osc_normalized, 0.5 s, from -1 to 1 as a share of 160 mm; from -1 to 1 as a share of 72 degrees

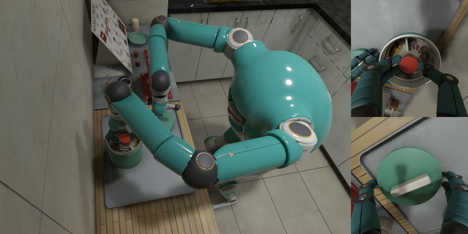R 440 -78 27, 0 1 -100, 38 93 1, 126, tips 0 -80 143, 12 80 143, -12 79 144. L 586 51 130, 1 0 -100, 94 34 1, 32, tips 0 25 144, 12 -24 147, -12 -25 146. Base. Camera 557 506 869, -18 -57 -80, -98 20 8

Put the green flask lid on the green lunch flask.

[0.000, 0.000, 0.000, 0.000, 0.000, 0.000, -1.00, 0.000, 0.033, 0.016, 0.000, -0.044, 0.012, 0.000, -0.050, 0.012, 0.000, 0.000, 0.000, 0.000, 0.000, 0.000, 0.27, 0.000, 0.045, 0.008, 0.000, -0.046, 0.001, 0.000, -0.040, 0.001, 0.000, 0.000, 0.000]
